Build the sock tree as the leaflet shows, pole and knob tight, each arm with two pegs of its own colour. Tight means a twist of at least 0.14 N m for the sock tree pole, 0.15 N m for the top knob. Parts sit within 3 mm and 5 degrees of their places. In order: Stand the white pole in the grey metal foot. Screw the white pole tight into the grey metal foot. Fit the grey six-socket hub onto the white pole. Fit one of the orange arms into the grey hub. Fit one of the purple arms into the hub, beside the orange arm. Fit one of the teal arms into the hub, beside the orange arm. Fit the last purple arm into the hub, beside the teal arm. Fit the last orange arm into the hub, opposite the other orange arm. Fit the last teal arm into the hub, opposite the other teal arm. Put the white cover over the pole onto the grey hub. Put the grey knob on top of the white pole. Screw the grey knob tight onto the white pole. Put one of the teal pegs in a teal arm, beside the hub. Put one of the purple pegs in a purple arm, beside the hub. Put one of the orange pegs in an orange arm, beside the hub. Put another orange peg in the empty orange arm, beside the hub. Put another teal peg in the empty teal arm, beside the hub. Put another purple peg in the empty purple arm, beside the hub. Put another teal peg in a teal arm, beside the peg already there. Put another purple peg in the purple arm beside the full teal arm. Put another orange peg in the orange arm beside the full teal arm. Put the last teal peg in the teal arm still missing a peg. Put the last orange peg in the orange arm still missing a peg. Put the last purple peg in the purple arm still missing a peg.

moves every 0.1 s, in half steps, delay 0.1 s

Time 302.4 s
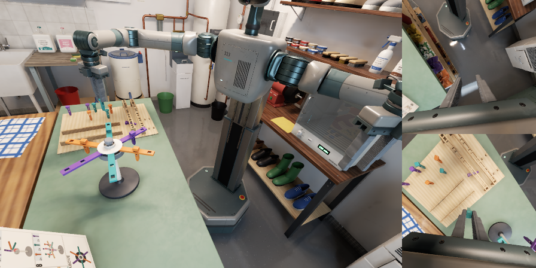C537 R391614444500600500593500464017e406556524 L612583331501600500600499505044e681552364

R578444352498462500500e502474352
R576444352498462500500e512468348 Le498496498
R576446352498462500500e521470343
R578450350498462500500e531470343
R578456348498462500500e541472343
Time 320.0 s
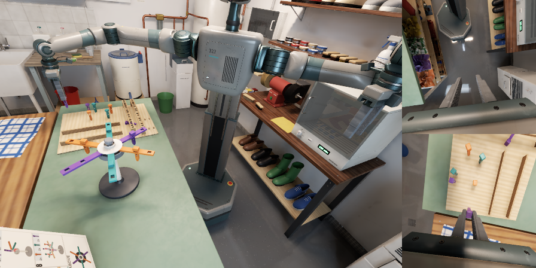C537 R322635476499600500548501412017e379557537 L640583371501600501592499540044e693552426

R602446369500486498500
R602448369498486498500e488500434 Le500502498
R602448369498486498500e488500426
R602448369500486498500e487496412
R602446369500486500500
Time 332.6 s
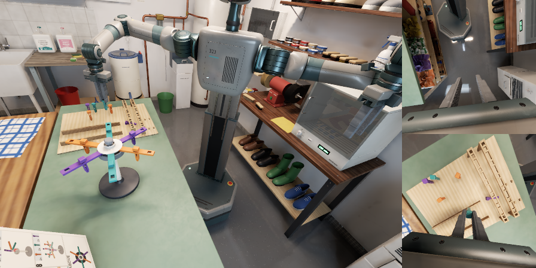C537 R376633477500600500599500485017e386550558 L640583371501600501592499540044e693552426

R574436368500468500500
R572436366500468500500
R572436366500468500500
R572436366500468500500
R572436366500468500500e475514343
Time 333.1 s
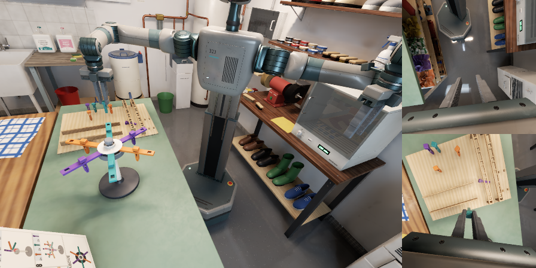C537 R390620450500600500600500508017e377557530 L640583371501600501592499540044e693552426

R572436366500468500500
R570436368498466500500
R572438370498466500500
R568444378498468500500
R553468402500474500500
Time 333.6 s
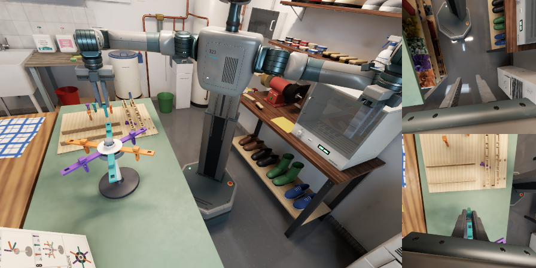C537 R405608423500600500595500530017e376557498 L640583371501600501592499540044e693552426

R536492433500482500500
R519506465
hold
R502502500498498500500
hold
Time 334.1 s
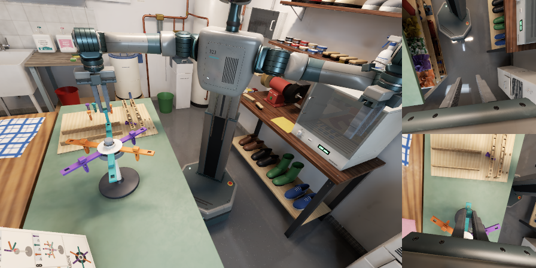C537 R411606411500600501592500540017e378558487 L641584371501600501592499540044e693552426

hold
hold
hold
hold
hold
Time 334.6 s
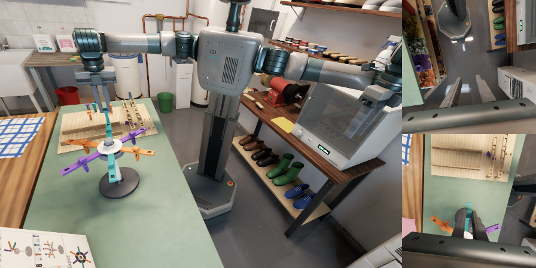C537 R411606411500600500592500540017e378558487 L641584371501600501592499540044e693552426

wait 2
R496508502502498500500
R494518502
R494524502502498498500
R496522502
R498514502
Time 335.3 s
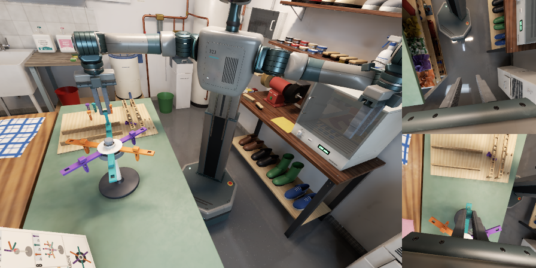C537 R410610411501600501591499541017e378559487 L641584371501600501592499540044e693552426

R498506502500500500500
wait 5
R500498504
hold
hold
R498512504
R498524504
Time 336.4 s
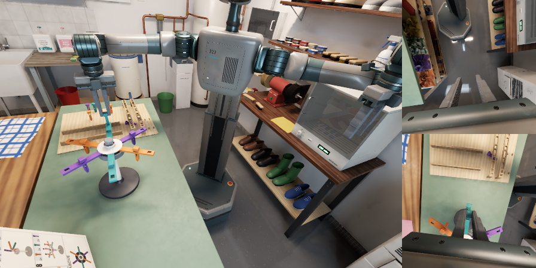C537 R410610411501600501591499541017e378560487 L641584371501600501592499540044e693552426

R498534504
R500536502
R500538502
R500540502
R500538502e500512504
